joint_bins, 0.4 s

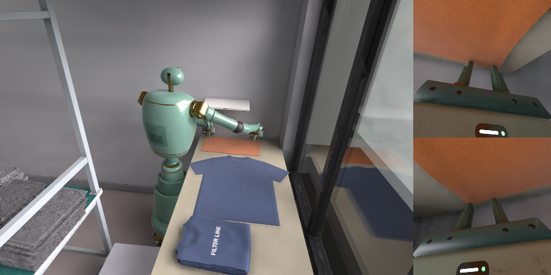R joints 48 49 -45 45 104 -51 -30, 596 -508 828, 55 18 -81, -30 95 1, 40. L joints 51 -16 -84 60 43 -108 132, 464 -107 823, 54 19 -82, -33 94 0, 39. Torso joints 364. Base. Camera -1350 -1007 1877, 79 40 -47, 46 -89 1

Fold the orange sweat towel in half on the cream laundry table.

128 124 130 121 129 128 122 93 127 128 127 125 126 132 127 91 128 128 128 128
